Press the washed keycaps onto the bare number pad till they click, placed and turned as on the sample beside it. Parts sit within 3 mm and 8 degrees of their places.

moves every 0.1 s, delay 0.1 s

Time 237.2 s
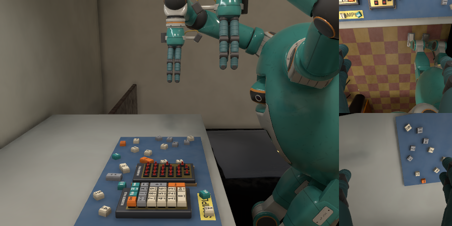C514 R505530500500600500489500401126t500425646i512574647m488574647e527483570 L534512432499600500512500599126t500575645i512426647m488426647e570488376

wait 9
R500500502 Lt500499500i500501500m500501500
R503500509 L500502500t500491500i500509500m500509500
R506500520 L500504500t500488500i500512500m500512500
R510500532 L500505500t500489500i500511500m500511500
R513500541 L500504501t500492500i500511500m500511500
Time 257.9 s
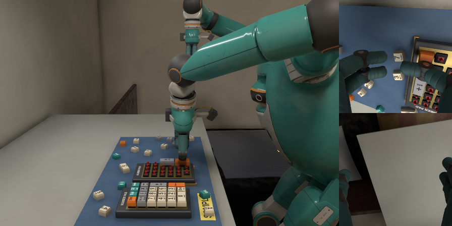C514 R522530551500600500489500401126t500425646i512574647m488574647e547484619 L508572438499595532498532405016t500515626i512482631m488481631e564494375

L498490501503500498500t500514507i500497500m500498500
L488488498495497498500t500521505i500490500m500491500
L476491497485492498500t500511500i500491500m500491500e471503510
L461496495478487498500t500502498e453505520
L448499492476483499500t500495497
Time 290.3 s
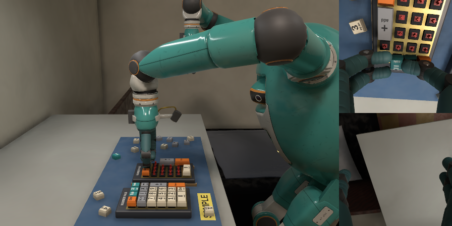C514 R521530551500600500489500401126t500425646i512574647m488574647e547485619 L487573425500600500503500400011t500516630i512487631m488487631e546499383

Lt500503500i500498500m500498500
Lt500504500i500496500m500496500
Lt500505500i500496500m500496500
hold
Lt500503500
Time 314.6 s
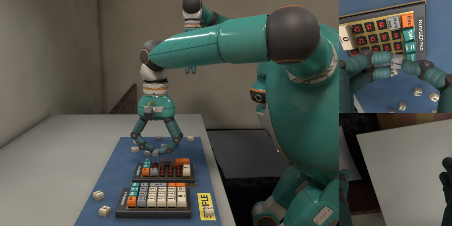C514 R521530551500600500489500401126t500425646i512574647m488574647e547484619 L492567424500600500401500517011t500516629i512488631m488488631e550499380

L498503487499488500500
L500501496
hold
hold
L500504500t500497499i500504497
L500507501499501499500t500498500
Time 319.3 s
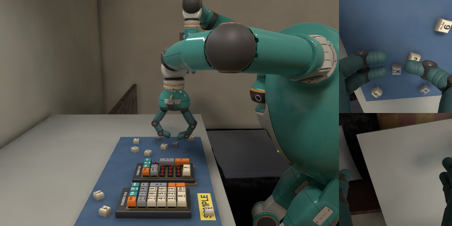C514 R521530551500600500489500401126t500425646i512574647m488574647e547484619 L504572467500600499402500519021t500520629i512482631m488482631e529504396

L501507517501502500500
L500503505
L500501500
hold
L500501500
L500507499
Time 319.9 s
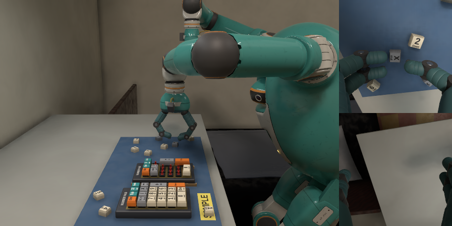C514 R521530551500600500489500401126t500425646i512574647m488574647e547484619 L504575474499600500402500522021t500520629i512482631m488482631e523508402

L501512499
L501511499
L500507500t500497500i500504500m500504500
Lt500496500i500505500m500505500
Lt500496500i500505500m500505500
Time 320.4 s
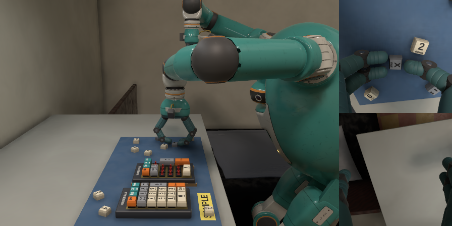C514 R521530551500600500489500401126t500425646i512574647m488574647e547484619 L504579473500600500402500522018t500519629i512483631m488483631e523510402

Lt500496500i500505500m500505500
Lt500497500i500505500m500505500
Lt500502500i500501500m500502500
L500501500t500499498i500502498m500502498
Lt500497498i500503498m500502498
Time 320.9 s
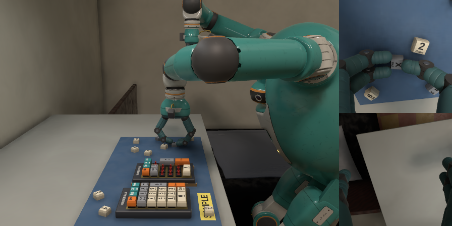C514 R521530551500600500489500401126t500425646i512574647m488574647e547484619 L504579473499600500402499522012t500517630i512488631m488488631e523510402

L500500500i500502498
L500495500t500496499i500503499m500503499
L499488498500499500500
L497482489500498500500t500496498
L494479476500497500500
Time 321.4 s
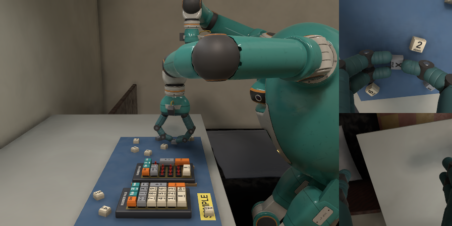C514 R521530551500600500489500401126t500425646i512574647m488574647e547484619 L504576473499600500402500521011t500516630i512488631m488488631e523509402

L490476461500496500500
L487476450500494500500
L486485443500493499500
L485496440499493499500e534488475
L485502441499494500500
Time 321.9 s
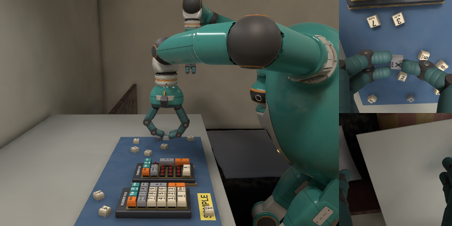C514 R521530551500600500489500401126t500425646i512574647m488574647e547484619 L497566448500600500401500511011t500516630i512488631m488488631e538502388

L487504447500494500500
L490507457500495500500
L492508470499497501500
L496505484499498500500
hold
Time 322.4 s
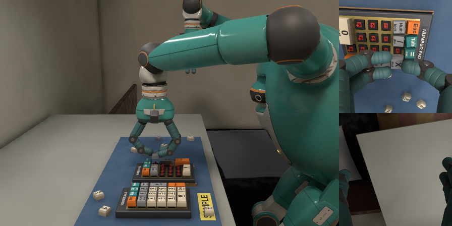C514 R521530551500600500489500401126t500425646i512574647m488574647e547484619 L492569424500600500400500502011t500516630i512488631m488488631e550499380

hold
hold
hold
L500504500
L499507501t500497498
L500508501t500497499
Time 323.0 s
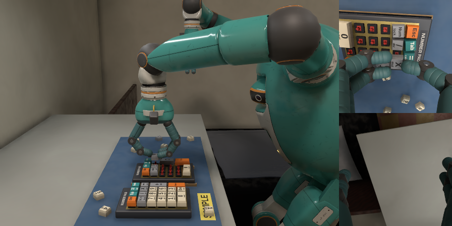C514 R521530551500600500489500401126t500425646i512574647m488574647e547484619 L492569424500600500400500501011t500516630i512488631m488488631e550499380

L500507500t500498499
L500506500
L500504500t500498499i500502499m500502499
L500502500t500499500i500501500m500501500
Lt500501500i500499500m500499500
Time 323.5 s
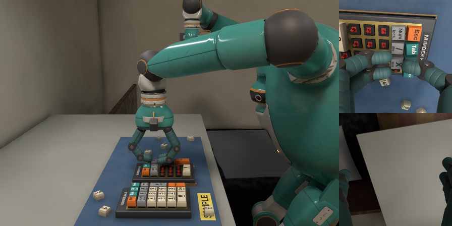C514 R521530551500600500489500401126t500425646i512574647m488574647e547484619 L491573424500600500400500501011t500516630i512488631m488488631e550500380

Lt500502500i500497500m500497500
Lt500504500i500496500m500496500
Lt500505500i500495500m500495500
Lm500495500
Lt500503500
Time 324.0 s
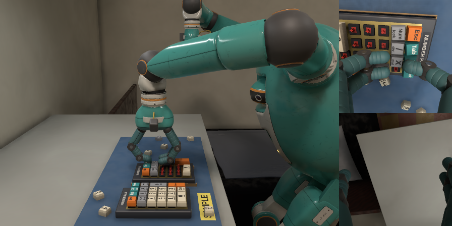C514 R521530551500600500489500401126t500425646i512574647m488574647e547484619 L491573424500600500400500501018t500519629i512484631m488485631e550500380

Lt500503501m500497501
hold
hold
L501497500500500497500
L505494500500500492500
L513494500500500486500t500498500i500499500
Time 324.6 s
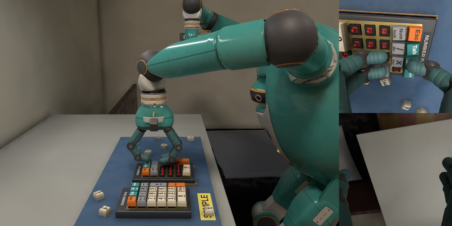C514 R521530551500600500489500401126t500425646i512574647m488574647e547484619 L492572424502600500400502501024t500523630i512482631m488481631e549500380

L521494500499499482500t500497499m500500499
L520495500499500481500t500497499m500501499
L514497500500500482500i500500499
L507503500500500489500
L501508499500500496500t500499500
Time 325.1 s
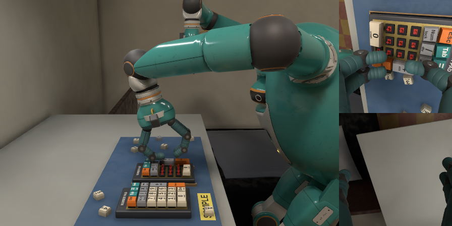C514 R521530551500600500489500401126t500425646i512574647m488574647e547484619 L501569424532595499405532501022t500520629i512481631m488481631e543503384

L499512499
L499516499e496503502
L500516499
L502514499t500505504
Lt500507506
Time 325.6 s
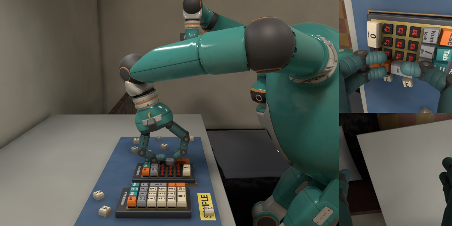C514 R522530551500600500489500401126t500425646i512574647m488574647e547485619 L500571424533594500406533501016t500514625i512482630m488481631e542503384

Lt500509507
L503511499t500510507
L503501499t500511507
L502491501499500497500t500511507
L499490511499496502500t500509504
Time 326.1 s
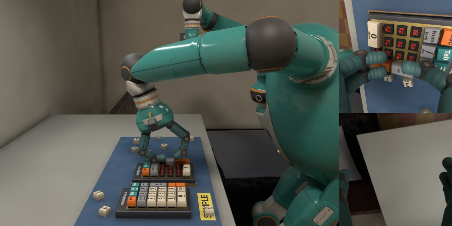C514 R522530551500600500489500401126t500425646i512574647m488574647e547485619 L501571424533594499406533501019t500518629i512482630m488481631e542503384

L497492525498493508500t500501500
L495495540497488515500t500496497
L493496552497484520500t500494497
L492498558498482519500e481498515
L491501561499481515500t500498499
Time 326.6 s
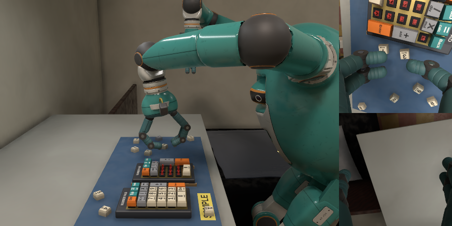C514 R521530551500600500489500401126t500425646i512574647m488574647e547485619 L498567440513599499402513483023t500522631i512482630m488481631e540501386

L491505562500480508500t500499499
L490508561500480503500
L490512559500481501500
L491514554501482500500e470510544
L494513543501486500500
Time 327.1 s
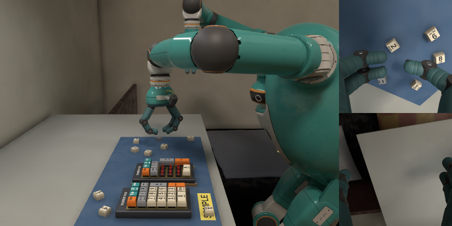C514 R521530551500600500489500401126t500425646i512574647m488574647e547484619 L493570474499600499414499449021t500519629i512482630m488481631e521506406

L495511531500490500500
L498507516500494500500
hold
hold
L500500499
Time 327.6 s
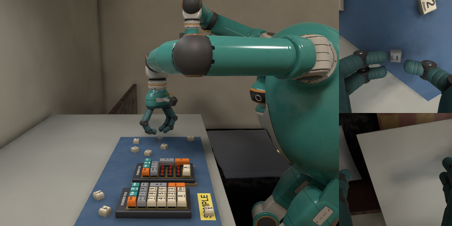C514 R521530551500600500489500401126t500425646i512574647m488574647e547484619 L491575488500600499423499436021t500519629i512482630m488481631e514509418

L500501500
L499506500
L500511499
L500511499
L500508500t500496500i500504500m500504500
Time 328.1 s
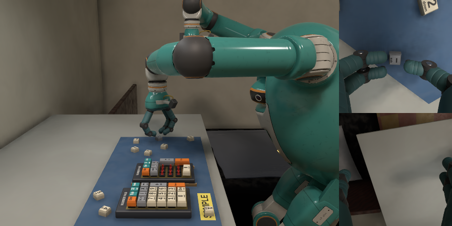C514 R521530551500600500489500401126t500425646i512574647m488574647e547484619 L491577488500600499423500436021t500519629i512482630m488481631e514510418

Li500505500m500505500
Lt500496500m500505500
Lt500497500i500505500m500505500
Lt500497500i500505500m500505500
Lt500501500i500501500m500501500
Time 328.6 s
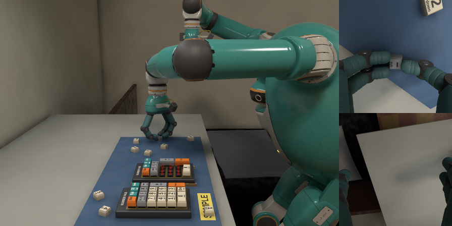C514 R521530551500600500489500401126t500425646i512574647m488574647e547484619 L491579488500600499423500436012t500515630i512486631m488486631e514511418

Lt500499498i500501498m500502498
Lt500497498i500502498
L500499499t500497498m500502498
L500494500t500496498i500503499m500503499
L500488499
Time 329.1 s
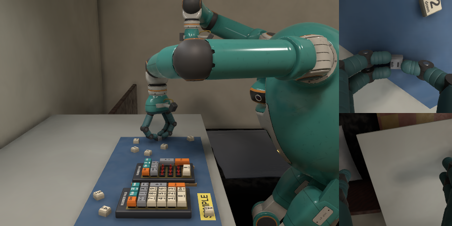C514 R521530551500600500489500401126t500425646i512574647m488574647e547484619 L491579488500600499423500436012t500516629i512487630m488487631e514511418

L500483489500504500500
L500480477500508500500m500504498
L501478463500512500500
L501478453500516500500
L500485447500519499500
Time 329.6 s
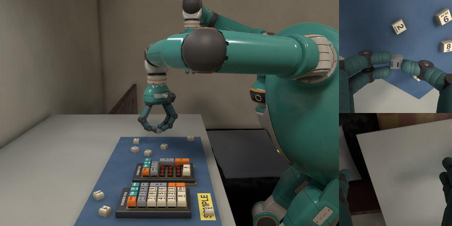C514 R521530551500600500489500401126t500425646i512574647m488574647e547484619 L491568476499600499415499448011t500515629i512487631m488487631e519506410

L500494444500520499500
L501499444500520499500
L501500443500520500500e535490468
L501503446500519500500
L501506450499518500500
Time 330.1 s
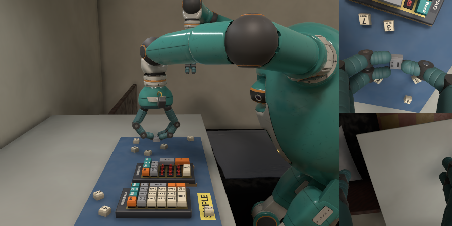C514 R521530551500600500489500401126t500425646i512574647m488574647e547484619 L491566445500600500402500482011t500515629i512487631m488487631e537501389

L500507460499515500500
L500506471500511500500
L500504485
hold
L500500500499500500500
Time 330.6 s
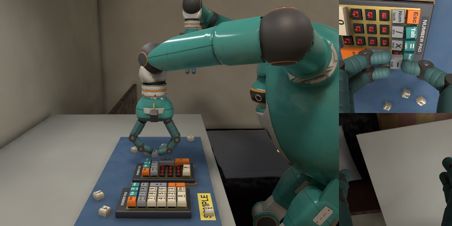C514 R521530551500600500489500401126t500425646i512574647m488574647e547484619 L491569428500600500400500502011t500515629i512487631m488487631e548499381

hold
L500500501
L500504501t500497499m500503498
L500507501t500498499
L500508501
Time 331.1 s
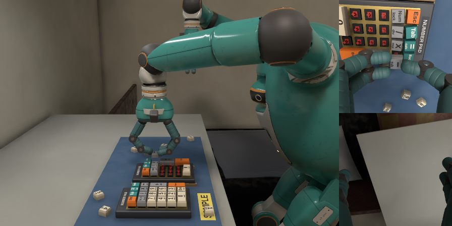C514 R521530551500600500489500401126t500425646i512574647m488574647e547484619 L491570429500600499400500502011t500516629i512487631m488487631e548500381

L500506501i500502499
L500505500m500502499
L500505500t500498499i500501499
Lt500499500i500501500m500501500
Lt500501500i500499500m500499500
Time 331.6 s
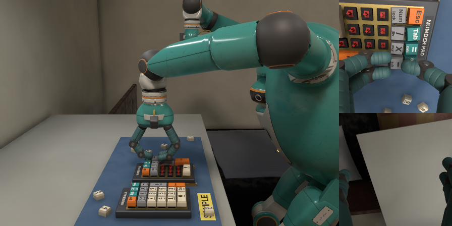C514 R521530551500600500489500401126t500425646i512574647m488574647e547484619 L491573429500600499400500502012t500516629i512487631m488487631e547501382

Lt500503500i500498500m500498500
Lt500504500i500496500m500496500
Lt500504500i500496500m500496500
hold
hold
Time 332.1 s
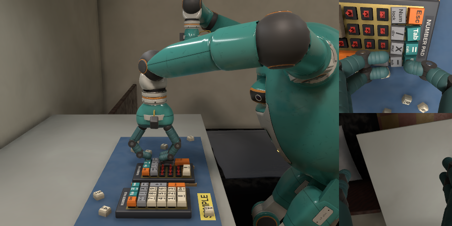C514 R521530551500600500489500401126t500425646i512574647m488574647e547484619 L491573429500600499400500502019t500520629i512483631m488483631e547501382

L500500500500499499500
L502497499500499496500
L505494499500500492500
L513493500500500487500t500499500i500499500m500499500
L521494500500500482500
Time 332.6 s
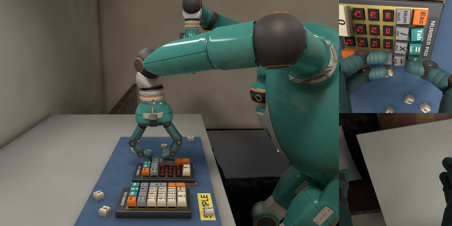C514 R521530551500600500489500401126t500425646i512574647m488574647e547484619 L493571429508600499400508502021t500520629i512482631m488483631e546501382

L520495500500500481500
L514497500499500482500
L507502500499500489500
L501508500500500496500
L499513500e498502501
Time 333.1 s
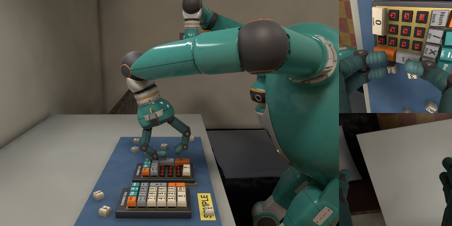C514 R521530551500600500489500401126t500425646i512574647m488574647e547484619 L502570429535594499406535501021t500519629i512482631m488482631e540504386

L499516500e497501502
L501515499t500503503e498504501
L502513499t500506505
Lt500508506
Lt500509506
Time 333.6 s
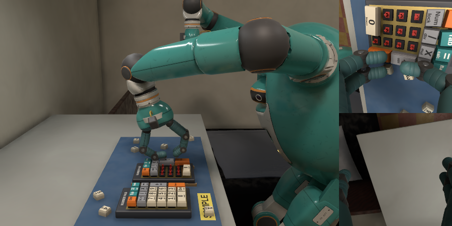C514 R522530551500600500489500401126t500425646i512574647m488574647e547484619 L500571429532595499405532501015t500514626i512482631m488482631e540503386

L503511500t500510506
L502501500t500511507
L501491501500499497500t500512507
L494489508498495503500
L488491517497489511500t500500499
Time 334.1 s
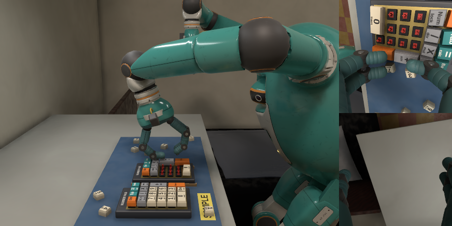C514 R521530551500600500489500401126t500425646i512574647m488574647e547485619 L500569429533595499405533499026t500524633i512482631m488482631e540503386

L481495528496482520500t500495497
L475497535496476524500t500494497
L470500540498473518500
L468505541499472509500t500498499
L468511541500472504500e466509532
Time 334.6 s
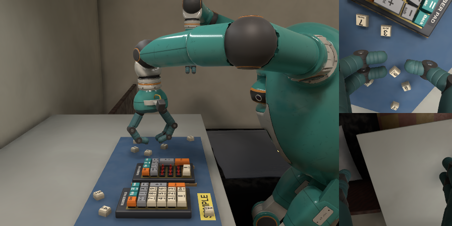C514 R521530551500600500489500401126t500425646i512574647m488574647e547484619 L487567447502600500409501460021t500520630i512482631m488482631e536502389

L471515538500473502500
L477514529500479501500
L484512520500485500500
L492508511500492500500
hold
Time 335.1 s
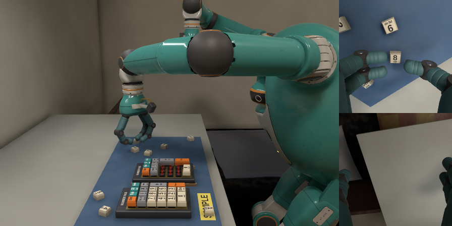C514 R521530551500600500489500401126t500425646i512574647m488574647e547485619 L474574463500600499431500427021t500519630i512482631m488482631e521507405

hold
hold
hold
L500507499
L500513498500499500500
